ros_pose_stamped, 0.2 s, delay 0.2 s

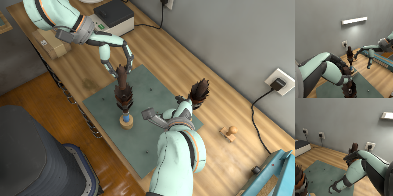R 539 -238 282, -4 61 -79, 100 7 0, 80, tips 12 -7 104, 18 86 105, 3 85 105. L 474 -119 361, -6 -59 -81, -100 9 0, 18, tips 12 -22 104, 19 -52 105, 3 -53 105. Base. Camera 336 -392 764, 32 38 -87, 82 -57 5
right_pose: {position: {x: 0.5386, y: -0.2378, z: 0.2820}, orientation: {x: -0.646, y: -0.690, z: -0.223, w: 0.238}}
right_gripper: {position: 0.0798}
right_thumb: {thumb_x: 0.0123, thumb_y: -0.0069, thumb_z: 0.1040}
right_index: {index_x: 0.0176, index_y: 0.0856, index_z: 0.1052}
right_middle: {middle_x: 0.0034, middle_y: 0.0853, middle_z: 0.1053}
left_pose: {position: {x: 0.4738, y: -0.1188, z: 0.3610}, orientation: {x: 0.640, y: -0.703, z: 0.207, w: 0.231}}
left_gripper: {position: 0.0180}
left_thumb: {thumb_x: 0.0123, thumb_y: -0.0222, thumb_z: 0.1044}
left_index: {index_x: 0.0185, index_y: -0.0523, index_z: 0.1052}
left_middle: {middle_x: 0.0029, middle_y: -0.0533, middle_z: 0.1053}
base: {forward: 0.0000, left: 0.0000, turn_left: 0.000}

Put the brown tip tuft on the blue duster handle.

right_pose: {position: {x: 0.5389, y: -0.2378, z: 0.2818}, orientation: {x: -0.646, y: -0.691, z: -0.222, w: 0.238}}
right_gripper: {position: 0.0795}
right_thumb: {thumb_x: 0.0124, thumb_y: -0.0069, thumb_z: 0.1040}
right_middle: {middle_x: 0.0034, middle_y: 0.0855, middle_z: 0.1053}
left_pose: {position: {x: 0.4744, y: -0.1187, z: 0.3653}, orientation: {x: 0.640, y: -0.704, z: 0.209, w: 0.228}}
left_gripper: {position: 0.0034}
left_thumb: {thumb_x: 0.0133, thumb_y: -0.0350, thumb_z: 0.1013}
left_index: {index_x: 0.0175, index_y: -0.0448, index_z: 0.1028}
left_middle: {middle_x: 0.0039, middle_y: -0.0493, middle_z: 0.1033}
base: {forward: -0.0001, left: 0.0000, turn_left: 0.000}
